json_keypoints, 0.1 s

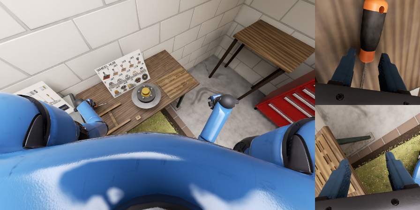R 428 -352 244, 39 -15 -91, -90 -29 -34, 60. L 416 613 30, 29 19 -94, 87 36 34, 40. Base. Camera 89 5 917, 40 3 -92, 8 -100 0
{"right": {"points": [380.2, -333.9, 352.7, 463.3, -340.6, 257.5, 391.9, -363.4, 230.3]}, "left": {"points": [380.6, 590.6, 142.7, 442.0, 624.1, 40.7, 389.7, 602.4, 19.9]}, "base": [0.0, 0.0, 0.000]}

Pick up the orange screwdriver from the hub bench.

{"right": {"points": [380.1, -334.3, 352.6, 463.3, -340.9, 257.5, 391.6, -363.8, 230.1]}, "left": {"points": [384.6, 592.7, 129.4, 446.0, 626.4, 27.4, 393.6, 604.8, 6.6]}, "base": [-0.1, 0.0, 0.000]}
